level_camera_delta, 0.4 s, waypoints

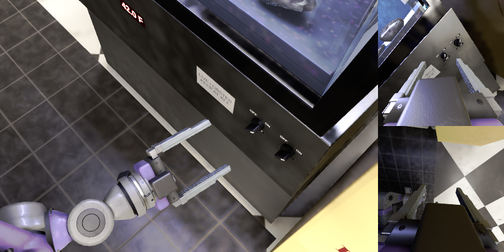R 47 525 -50, 0 100 0, 68 0 -74, 80. L 27 602 262, 82 10 56, 39 61 -69, 80. Camera 1150, -2 89 45, 100 3 0

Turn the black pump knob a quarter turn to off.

R500500500 L525516492519482500500
